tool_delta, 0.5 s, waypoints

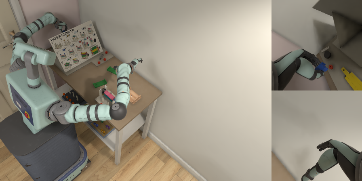R 99 1050 1045, 28 88 39, 51 -48 72, 81, tips 13 -10 103, 18 89 104, 3 90 105. L -512 1210 1578, 0 100 1, -62 1 -79, 15, tips 12 -25 104, 20 -51 106, 6 -53 105. Base. Camera 1363, 7 78 62, 100 -9 0

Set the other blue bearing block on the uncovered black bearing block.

R500500500500500500500i500500500 L546513389503501525486t503486496i499507498m499506498
